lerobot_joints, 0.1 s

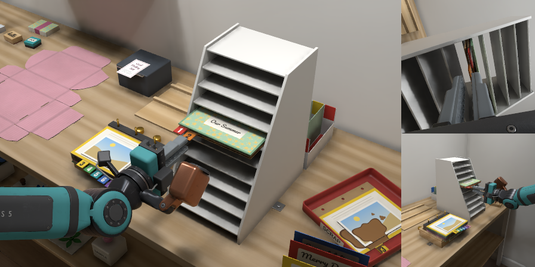R joints 30 -5 125 -36 -36 121, 708 -282 197, 99 -16 0, 0 0 100, 11. Base. Camera -3 -709 884, 69 37 -62, 46 -89 -2
{"j1.pos": 29.9, "j2.pos": -4.9, "j3.pos": 125.2, "j4.pos": -36.3, "j5.pos": -36.1, "j6.pos": 120.8, "grip.pos": 10, "forward.pos": 0.0, "left.pos": 0.0, "turn_left.pos": 0.0}

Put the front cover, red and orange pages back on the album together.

{"j1.pos": 29.6, "j2.pos": -4.2, "j3.pos": 124.4, "j4.pos": -36.0, "j5.pos": -35.9, "j6.pos": 120.6, "grip.pos": 10, "forward.pos": -0.1, "left.pos": 0.0, "turn_left.pos": 0.0}
